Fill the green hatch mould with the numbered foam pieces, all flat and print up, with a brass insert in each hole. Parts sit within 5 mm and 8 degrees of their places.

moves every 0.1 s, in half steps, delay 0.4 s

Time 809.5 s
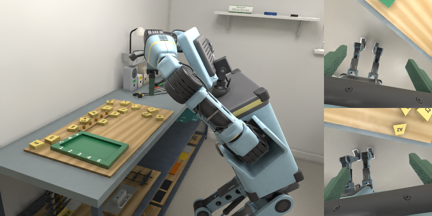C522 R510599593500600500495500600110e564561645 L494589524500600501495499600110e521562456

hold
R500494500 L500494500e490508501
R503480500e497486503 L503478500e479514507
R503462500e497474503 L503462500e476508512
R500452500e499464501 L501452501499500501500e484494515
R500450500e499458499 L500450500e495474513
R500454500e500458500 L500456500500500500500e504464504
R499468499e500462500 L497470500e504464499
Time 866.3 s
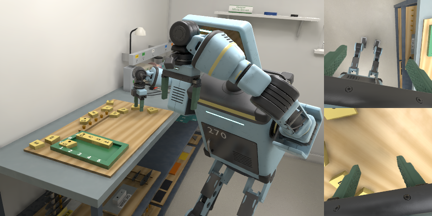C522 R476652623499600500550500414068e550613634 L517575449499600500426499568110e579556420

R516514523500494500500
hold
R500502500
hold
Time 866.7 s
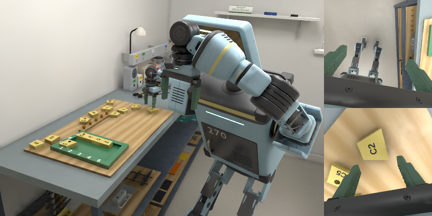C522 R491654642500600500566500425068e565613630 L517575449499600500426499568110e579556420

hold
R500510500500500500497
R500520500500500500496
R500524500
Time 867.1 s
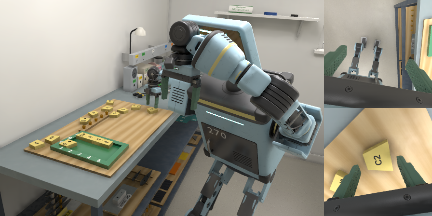C522 R493656645500600500568500426068e566613630 L517575449499600500426499568110e579556420

R500524500500500500497e497518497
R500518500
R500512500500500500497
hold
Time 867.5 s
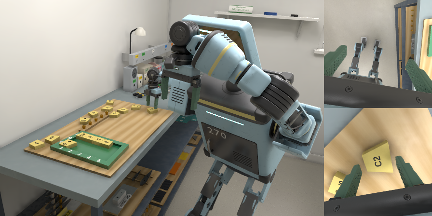C522 R493658645500600500568500426064e567614629 L517575449499600500426499568110e579556420

R500502500500500500497
hold
R500500500500500500497
hold
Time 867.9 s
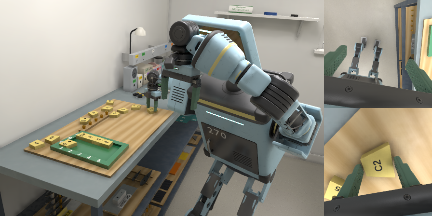C522 R493662645500600500568500426058e567617629 L517575449499600500426499568110e579556420

hold
R500500500500500500497
hold
R500500500500500500496
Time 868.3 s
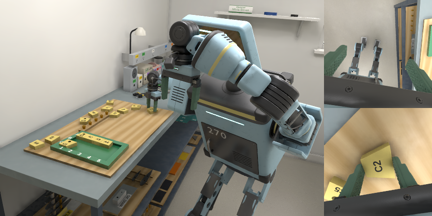C522 R493662645500600500568500426052e567617629 L517575449499600500426499568110e579556420

R500500500500500500509
R500500500500500500497
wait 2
R500500500500500500496
R500500500500500500509
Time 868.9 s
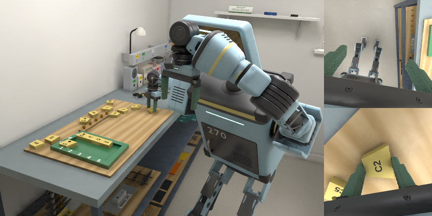C522 R493662645500600500568500426049e567617629 L517575449499600500426499568110e579556420

R500500500500500500497
R500500500500500500496
R500500500500500500509
R500498500
R500490500500500500497
R500476500
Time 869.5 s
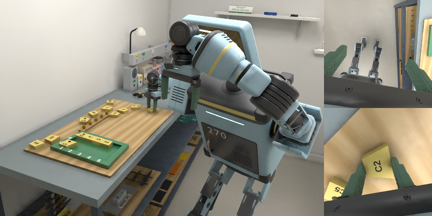C522 R493662645500600500568500426047e567617629 L517575449499600500426499568110e579556420

R499466499
R497460494500502500509
R486462480500506500500
R474466461500510500497
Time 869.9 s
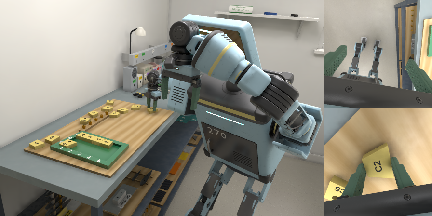C522 R493661645500600500568500426046e567617629 L517575449499600500426499568110e579556420

R458476435501516499509e460498513
R446488414500522500500
R437496402500526500500
R435500397499528499500
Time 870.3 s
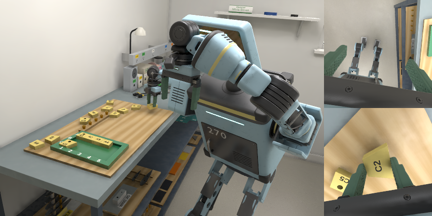C522 R492653643500600500566500425045e565613630 L517575449499600500426499568110e579556420

R432500394499528499500
R432500394500528500500
R432498391500530500500
R433498392500530500500
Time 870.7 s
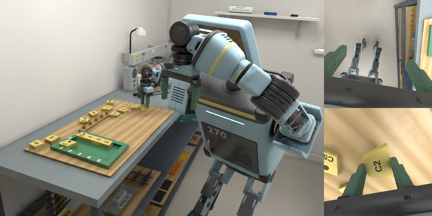C522 R481650626500600500554500416045e555612633 L517575449499600500426499568110e580556420

R432500394500530500500
R433500395500528500500
R433500395499528501500
R432500394499528501500
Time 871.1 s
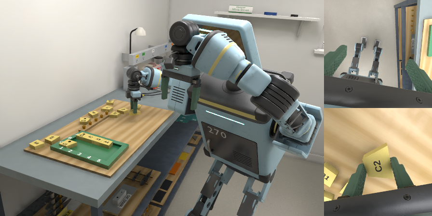C522 R468650606500600500538500407046e533611635 L517575449499600500426499568110e580556420

R432498394500530500500
R432498394501530501500
R433500392501528501500
R433500392500528500500
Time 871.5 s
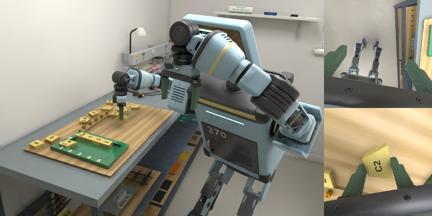C522 R451650580501600500514500401045e507609629 L517575449499600500426499568110e580556420

R433498392499528501500
R432498394500528503500
R433502395500528503500
R436504398499528501500
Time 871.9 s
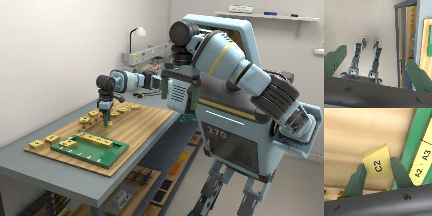C522 R436650556501600501493501400045e483604615 L517575449499600500426499568110e580556420

R446510414500524500500
R456514434500518500500
R473514460499510501500
R485512481499504501500
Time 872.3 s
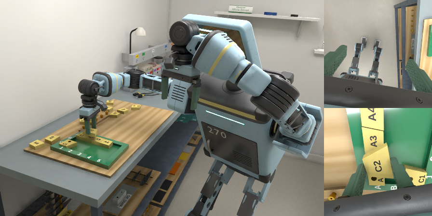C522 R421650533500600500472500404045e466598595 L517575449499600500426499568110e580556420

R494506494
hold
hold
R500508503500502500500
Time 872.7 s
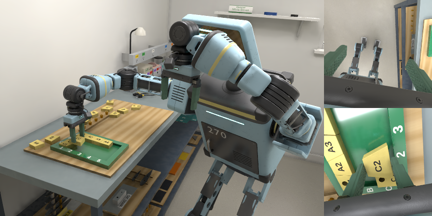C522 R412653518501600500459500409045e459595578 L517575449499600500426499568110e580556420

R500516503
R500520500
R500522500
R497522497
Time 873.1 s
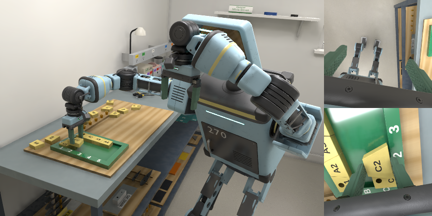C522 R411653517500600500458500409045e459595577 L517575449499600500426499568110e580556420

R494520497
R496512498
R499506499500500500515e499494499
Re500492500
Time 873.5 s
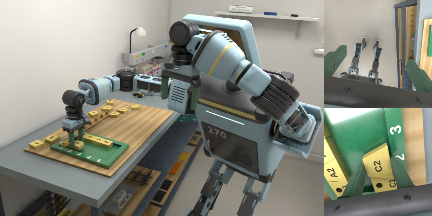C522 R411658517500600500457500409045e458596577 L517575449499600500426499568110e580556420

hold
hold
hold
hold
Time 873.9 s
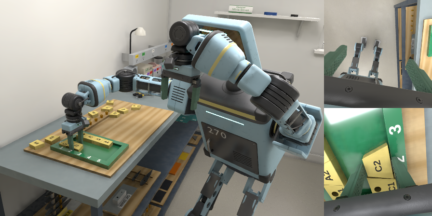C522 R411660517500600500457500410056e458596576 L517575449499600500426499568110e580556420

R500490500
R500480503
R498474507
R498472518500496500507
R495474544500492500500
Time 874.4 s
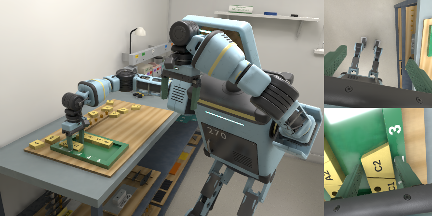C522 R411660517500600500457500409060e458595576 L517575449499600500426499568110e579556420

R490480570500488500500
R483488599500484500500
R482496617500482500500
R481500625500480500500
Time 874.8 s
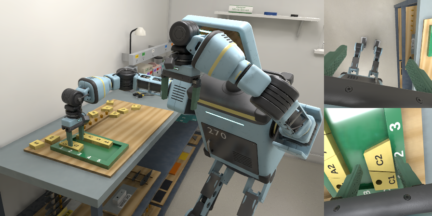C522 R410655519500600500459500409062e459594578 L517575449499600500426499568110e579556420

R480500627500480500500
R481500628500480500500
R481502628501480501500
R481504625501480501500
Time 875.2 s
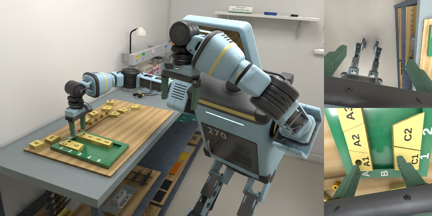C522 R408652535500600500467500406067e464596590 L517575449499600500426499568110e579556420

R482506620500480500500
R485510603500482500500
R488516583501486501500
R492516552501490501500
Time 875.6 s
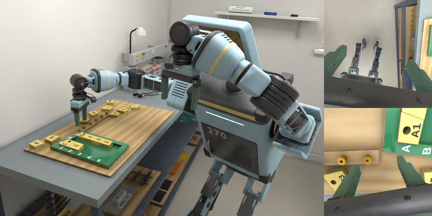C522 R403652566500600500484500401067e471601602 L517575449499600500426499568110e579556420

R495514524
R498506507
R499502501
hold
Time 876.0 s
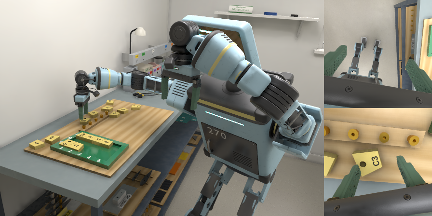C522 R400655589500600499497500400067e474603606 L517575449499600500426499568110e579556420

hold
R500510500500500500497
R500520500500500500496
R500524503
R500522503500500500497
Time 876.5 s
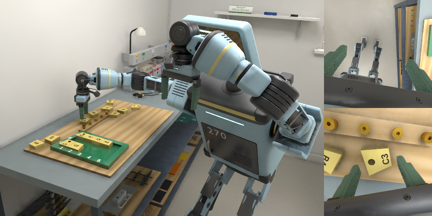C522 R399657592500600500499500400067e475604607 L517575449499600500426499568110e579556420

R500516500
R500510500500500500497
R499506499
R500502500500500500497
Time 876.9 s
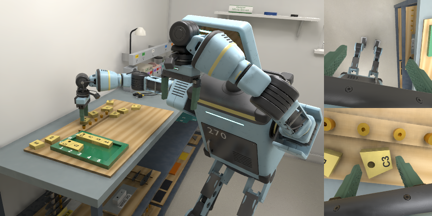C522 R399660592500600500499500400063e475604607 L517575449499600500426499568110e579556420

R500500500
R500500500500500500497
hold
hold
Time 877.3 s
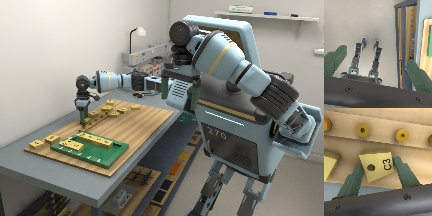C522 R399663593500600500499500400057e475604606 L517575449499600500426499568110e579556420

hold
hold
hold
hold
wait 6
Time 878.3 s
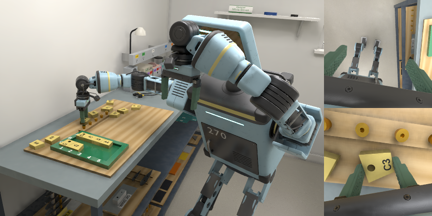C522 R399663592500600500499500400052e475604606 L517575449499600500426499568110e579556420

R500498500
R500488500
R500476500
R501464499
R504458493500502500500
R508458476500504500500
R512464455500506500500
R520476426500510500500
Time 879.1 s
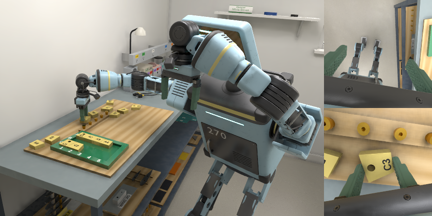C522 R399659593500600500499500400052e475604606 L517575449499600500426499568110e579556420

R529488400501514499500
R534496385501518499500
R534500379499518499500
R537500376499518499500
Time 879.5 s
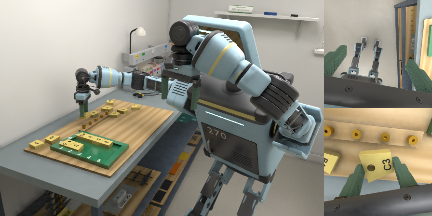C522 R401651585500600500495500400052e475604607 L517575449499600500426499568110e579556420

R536500378500518500500
R537500376500520500500
R536502375499520499500
R536502378499518499500e466476441
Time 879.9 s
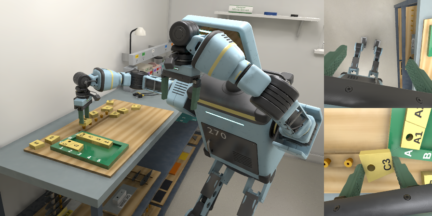C522 R409650560500600500482500402052e472602604 L517575449499600500426499568110e579556420

R534504385500518500500
R529510400500516500500
R523512420497512500500
R514514451
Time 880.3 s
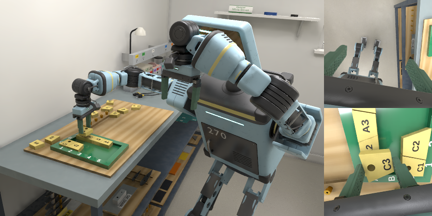C522 R417650533500600500468500405052e466595594 L517575449499600500426499568110e579556420

R508512476500504500500
R502506490500502500500
hold
R499500501
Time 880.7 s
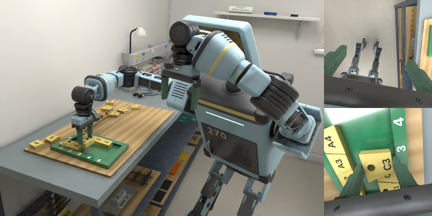C522 R423652514500600500459500409052e460591581 L517575449499600500426499568110e579556420

hold
hold
hold
R501502501
R501504501
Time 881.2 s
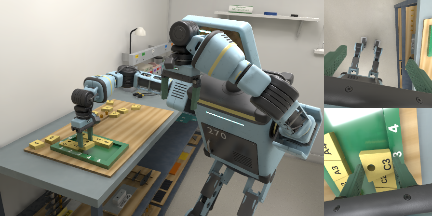C522 R423653512500600500458500409052e459591578 L517575449499600500426499568110e579556420

R500508500
R500512500
R500516500
R500520500
R499522499
R496520496
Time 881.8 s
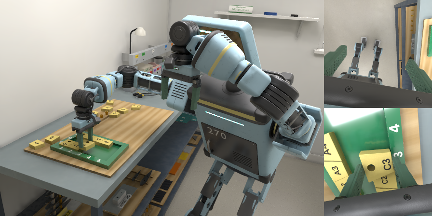C522 R423654512500600500458500409052e459591579 L517575449499600500426499568110e579556420

R496514496
R499506499500500500508
hold
R500500500
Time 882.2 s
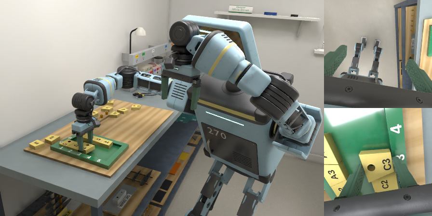C522 R423658512500600500458500409052e459592578 L517575449499600500426499568110e579556420

hold
hold
hold
R500490500
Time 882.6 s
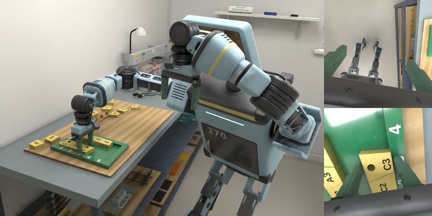C522 R422660511500600500458500409060e459592577 L517575449499600500426499568110e579556420

R501480501
R501472507500498500500
R500468517500494500507
R499472542500484500500
R500480572500476500500
R500488599500468500500
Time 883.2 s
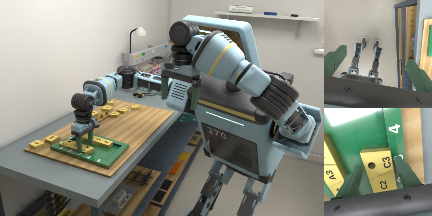C522 R423658512500600500458500409060e459591578 L517575449499600500426499568110e579556420

R500496619500460500500
R501500626500456500500
R500502627500456500500
R501502626500456500500e555550569
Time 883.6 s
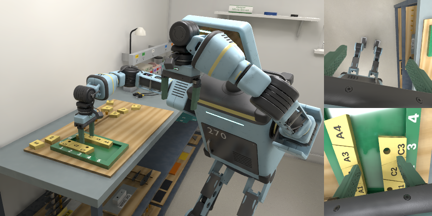C522 R422652523500600500471500404067e462592586 L517575449499600500426499568110e579556420

R501500626501456499500e557538559
R500500630501456499500e558538552
R498500626500456500500e556538544
R498502626500456500500e551530537
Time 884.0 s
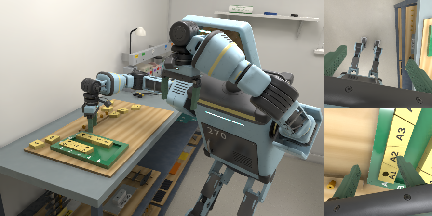C522 R423652550500600499503499400067e473603605 L517575449499600500426499568110e579556420

R500500624501456501500
R501500626501456501500
R500502627500456500500e536500524
R500502627500454500500e532486522
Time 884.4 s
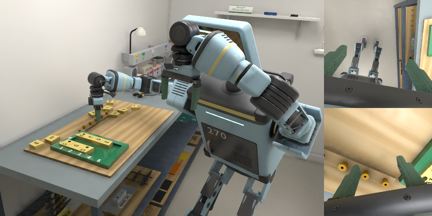C522 R423652578500600499535499406067e485612616 L517575449499600500426499568110e579556420

R498500626501454501500e524484516
R500502624501456501500e515488510
R500506619501458501500e504492504
R498512602501464501500
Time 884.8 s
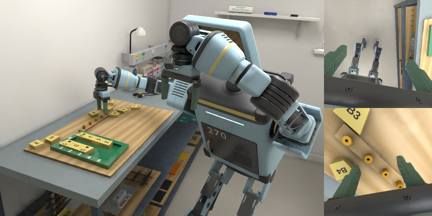C522 R423652606500600499563499423067e494615622 L517575449499600500426499568110e579556420

R498516579501472501500
R497516549501482501500
R498512524501490501500
R498506507
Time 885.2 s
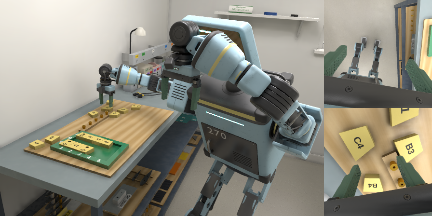C522 R423653632500600499584499446067e498612625 L517575449499600500426499568110e579556420

R499504501
hold
hold
R499510499500498500497
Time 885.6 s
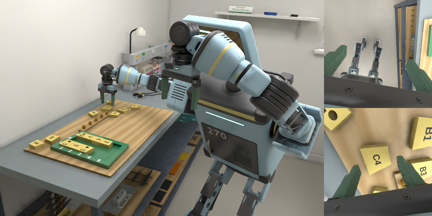C522 R423656642500600500590500457067e497611624 L517575449499600500426499568110e579556420

R499520499500498500496
R499524501
R499522501500500500497
R500516500
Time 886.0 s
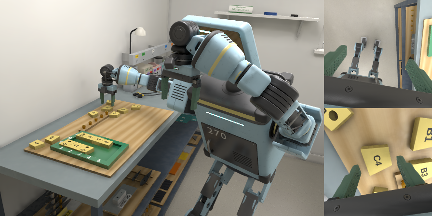C522 R423656642500600500590500457067e497611624 L517575449499600500426499568110e579556420

R500512500500500500497
hold
R500502500500500500497
hold
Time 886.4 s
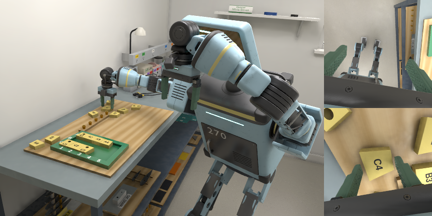C522 R423661642500600500591500458060e497612624 L517575449499600500426499568110e579556420

R500500500500500500497
hold
hold
hold
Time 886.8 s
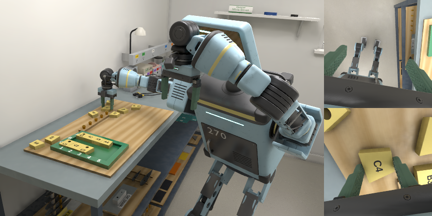C522 R423662642500600500591500458054e497613624 L517575449499600500426499568110e579556420

R500500500500500500497
R500500500500500500496
R500500500500500500509
R500500500500500500497
hold
